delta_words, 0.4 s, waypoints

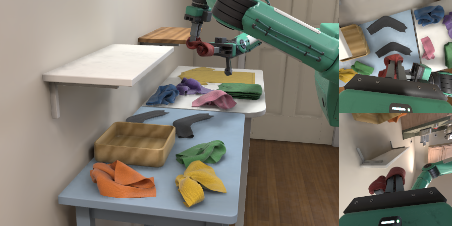R 136 233 1463, -61 -7 -79, 79 -3 -61, 4. L 92 200 1496, -15 98 10, 60 1 80, 7. Base. Camera 1328, 0 31 95, 100 -1 0

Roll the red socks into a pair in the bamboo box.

R right 4 down 1 near 2 tipaway 10 ccw 1 tipleft 14 close 3 L right 7 down 4 near 6 tipnear 1 ccw 1 tipright 1 close 1 B500500500
